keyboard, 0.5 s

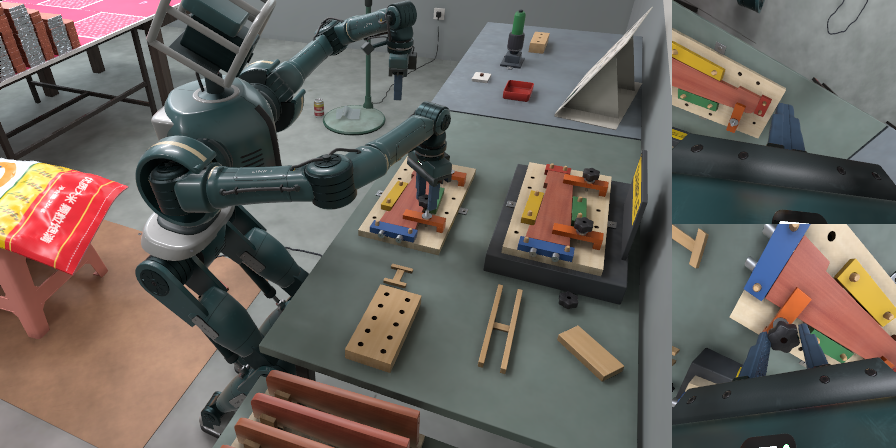R 188 731 1060, 1 100 1, -43 0 90, 38. L 146 613 1387, 0 100 0, 15 0 99, 0. Base. Camera 1605, -2 60 80, 100 3 0

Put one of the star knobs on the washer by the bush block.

R> d4 f13 s4 x38
